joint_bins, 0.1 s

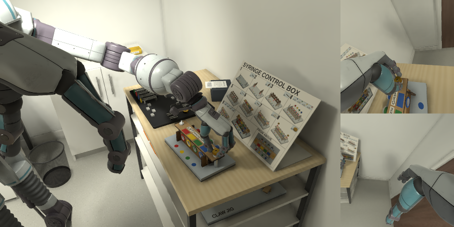R joints 76 68 -35 120 -109 96 -139, 591 -364 534, 0 0 -100, 100 0 0, 119, tips 21 -14 152, 30 130 154, 6 130 155. L joints 61 37 -61 88 42 -59 28, 785 136 106, 0 1 -100, -94 33 0, 16, tips 22 -39 153, 34 -76 155, 9 -75 154. Torso joints 556. Base. Camera 769 -581 729, -16 82 -54, 99 15 -7

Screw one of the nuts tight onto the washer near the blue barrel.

128 128 128 128 128 128 128 255 128 128 128 128 128 128 128 128 128 134 130 122 122 151 136 97 3 128 128 128 128 128 128 128 128 128 128 128 128 128
